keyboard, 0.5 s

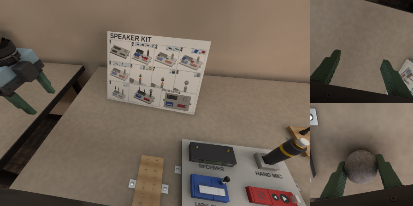R 501 457 -4, 0 100 0, 100 0 10, 49. L -319 269 251, 0 100 0, 13 0 99, 69. Base. Camera 481, 0 75 66, 100 0 0

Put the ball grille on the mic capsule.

R> a2 r18 w2 q2 x10
